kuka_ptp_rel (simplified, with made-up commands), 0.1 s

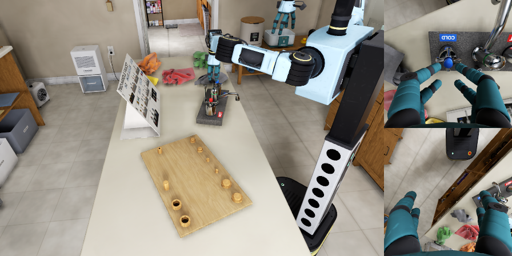R joints -21 133 52 115 -45 92 143, 363 -194 368, 0 0 -100, 0 100 0, 112, tips 19 -66 131, 19 66 131, -19 66 131, -19 -66 131. L joints 96 16 -105 62 101 -81 -14, 578 93 139, 0 0 -100, -52 85 0, 24, tips 18 20 131, 19 -20 131, -19 -20 131, -19 21 131. Torso joints 730. Base. Camera -259 1073 767, 58 -55 -61, -71 -70 -4

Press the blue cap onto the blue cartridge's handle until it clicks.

L: PTP_REL {A1 -0.46, A2 -0.12, A3 -0.07, A4 -0.14, A5 -0.26, A6 0.37, A7 0.02}
L: GRIP(24.7)
